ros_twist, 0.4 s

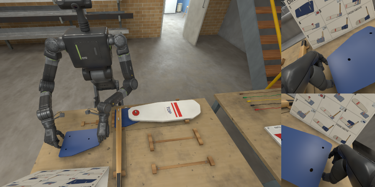R 505 -225 31, 0 20 -98, 100 -1 -1, 32, tips 12 14 124, 13 80 125, 6 44 74, -10 40 66, -21 39 60. L 504 29 31, 0 -20 -98, -100 1 0, 32, tips 12 -14 124, 14 -79 125, 6 -44 74, -10 -41 66, -21 -39 60. Base. Camera 951 248 863, -71 9 -70, 13 99 0

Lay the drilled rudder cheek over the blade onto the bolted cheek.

right_twist: {linear: {x: 0.000, y: 0.012, z: 0.000}, angular: {x: 0.00, y: 0.00, z: 0.00}}
right_gripper: {position: 0.032}
right_thumb: {thumb_x: 0.003, thumb_y: 0.001, thumb_z: 0.001}
right_index: {index_x: 0.003, index_y: 0.001, index_z: 0.001}
right_middle: {middle_x: 0.000, middle_y: 0.000, middle_z: 0.000}
right_ring: {ring_x: 0.000, ring_y: 0.000, ring_z: 0.000}
right_little: {little_x: 0.000, little_y: 0.000, little_z: 0.000}
left_twist: {linear: {x: 0.000, y: -0.011, z: 0.000}, angular: {x: 0.00, y: 0.00, z: 0.00}}
left_gripper: {position: 0.032}
left_thumb: {thumb_x: 0.003, thumb_y: -0.001, thumb_z: 0.002}
left_index: {index_x: 0.000, index_y: 0.000, index_z: 0.000}
left_middle: {middle_x: 0.000, middle_y: 0.000, middle_z: 0.000}
left_ring: {ring_x: 0.000, ring_y: 0.000, ring_z: 0.000}
left_little: {little_x: 0.000, little_y: 0.000, little_z: 0.000}
cmd_vel: {linear: {x: 0.000, y: 0.000}, angular: {z: 0.000}}
